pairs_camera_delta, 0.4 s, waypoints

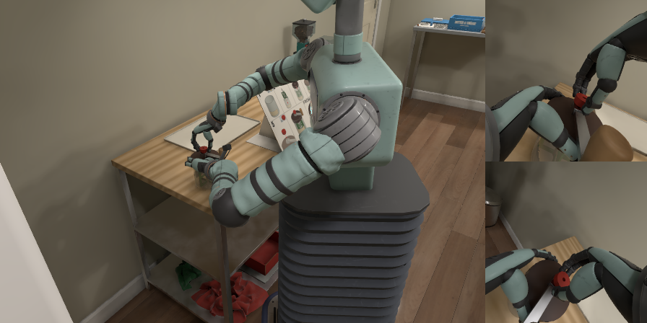R -135 -44 1276, 4 84 53, -92 -17 35, 26, tips 12 20 105, 20 58 105, 6 59 105. L -134 -5 1293, 8 -18 98, 100 1 -8, 81, tips 13 17 100, 18 -92 102, 4 -91 104. Base. Camera 779, -4 -85 -53

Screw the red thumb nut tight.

R: position x=+0 y=+0 z=+1 rotation rx=-2.1 ry=-42.2 rz=-26.8 grip=+6 thumb thumb_x=+0 thumb_y=-3 thumb_z=+0 index index_x=+0 index_y=+3 index_z=+0 middle middle_x=+0 middle_y=+3 middle_z=+0 | L: position x=+0 y=+1 z=+1 rotation rx=-0.1 ry=+0.3 rz=-0.5 thumb thumb_x=+0 thumb_y=-5 thumb_z=+2 index index_x=-2 index_y=+13 index_z=+4 middle middle_x=+0 middle_y=+9 middle_z=+1 | base forward=+0 left=+0 turn_left=+0.0
